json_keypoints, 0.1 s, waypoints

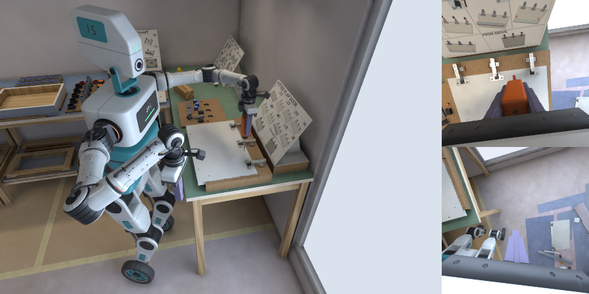R 379 -340 279, 0 0 -100, 0 -100 0, 0. L 549 196 201, -1 0 -100, 41 -91 0, 42. Base. Camera 636 -933 1028, -14 76 -64, 98 19 1
{"right": {"points": [379.2, -339.1, 399.2, 379.4, -329.6, 279.2, 379.4, -349.6, 279.3]}, "left": {"points": [550.1, 195.8, 321.0, 562.1, 167.8, 200.9, 536.8, 224.2, 201.1]}, "base": [0.0, 0.0, 0.000]}

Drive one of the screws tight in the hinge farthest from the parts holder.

{"right": {"points": [378.6, -340.4, 399.1, 378.6, -330.4, 279.1, 378.6, -350.4, 279.1]}, "left": {"points": [567.3, 152.2, 320.8, 572.3, 142.9, 200.8, 563.2, 162.3, 200.8]}, "base": [-0.5, 0.0, 0.000]}
